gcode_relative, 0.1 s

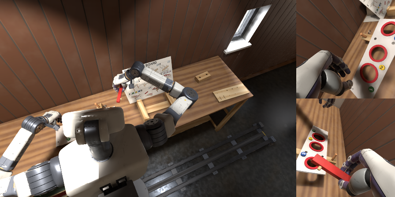R 497 -209 372, 0 0 -100, 50 87 0, 15, tips 14 30 124, 23 61 125, 6 60 126, -10 43 56, -22 41 51. L 449 199 303, 0 0 -100, -82 57 0, 14, tips 15 -33 125, 21 -62 125, 4 -62 125, -12 -62 121, -27 -64 109. Base. Camera -193 -24 1362, 48 -27 -84, -41 -91 6

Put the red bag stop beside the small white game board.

T1 G91 G1 X0.0 Y0.0 Z0.0 A0.0 B0.0 C0.0 S0.1
T2 G91 G1 X0.0 Y0.0 Z0.0 A0.0 B0.0 C0.0 S14.3
M100 (base) 0.0 24.4 0.0
